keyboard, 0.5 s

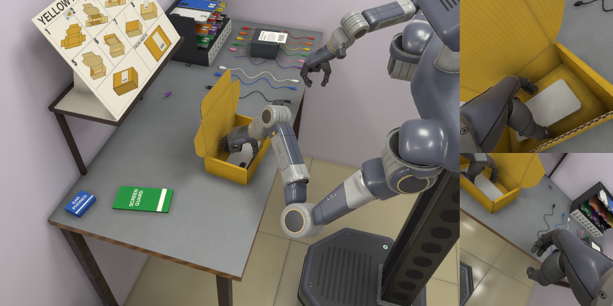R 281 863 1146, 13 99 -4, -95 14 29, 30, tips 15 24 124, 24 70 125, 6 70 125, -10 40 66, -21 39 60. L 20 987 941, 0 100 0, 91 0 -43, 84, tips 15 3 124, 24 -96 125, 6 -96 125, -10 -41 61, -22 -40 55. Base. Camera 1005, -1 73 69, 100 2 0

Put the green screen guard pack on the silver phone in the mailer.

L> r38 x1 ring 0 1 2 little 0 1 3
